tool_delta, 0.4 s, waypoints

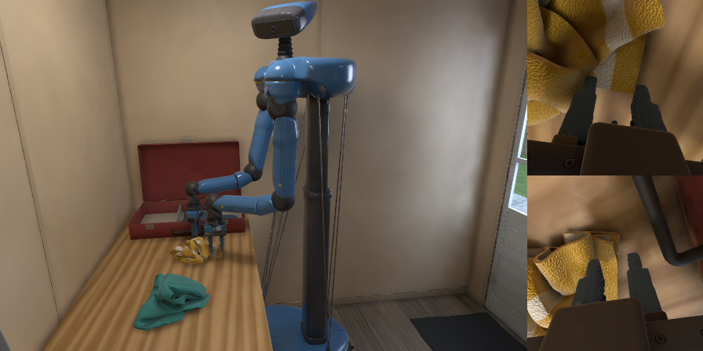R -347 726 1565, 0 100 0, 17 0 99, 26. L -227 742 1420, 0 100 0, 99 0 12, 37. Base. Camera 785, -1 27 96, 100 2 0

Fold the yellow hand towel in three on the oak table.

R500500500 L503499520501500500500
